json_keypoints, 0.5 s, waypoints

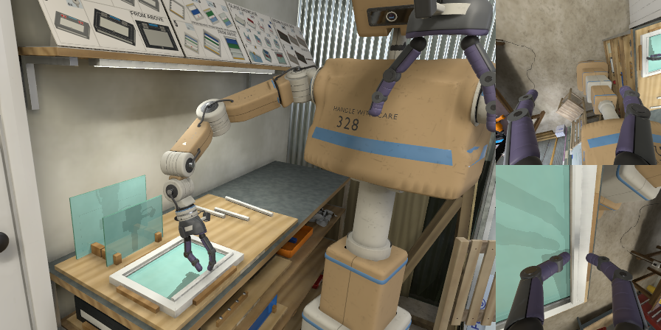R 383 -302 65, -10 39 -92, -23 89 40, 24, tips 0 -21 146, 0 20 147. L 394 210 564, 0 0 -100, 0 -100 0, 126, tips 0 75 146, 0 -74 147. Base. Camera 879 355 607, -68 -68 -28, -72 70 4
{"right": {"points": [394.4, -348.0, 174.8, 387.7, -321.3, 56.0, 377.7, -282.1, 73.5], "thumb": [0.0, -20.9, 146.3], "index": [0.0, 19.8, 146.7]}, "left": {"points": [394.5, 210.1, 684.2, 394.2, 137.2, 564.1, 394.2, 283.3, 564.2], "thumb": [0.0, 74.6, 146.0], "index": [0.0, -74.0, 146.6]}, "base": [0.0, 0.0, 0.000]}

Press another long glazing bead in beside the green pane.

{"right": {"points": [385.3, -353.9, 180.8, 377.2, -327.2, 62.0, 365.8, -288.5, 79.7], "index": [0.0, 19.8, 146.8]}, "left": {"points": [394.6, 210.3, 684.1, 394.5, 137.2, 564.1, 394.5, 283.3, 564.0]}, "base": [0.1, 0.0, 0.000]}
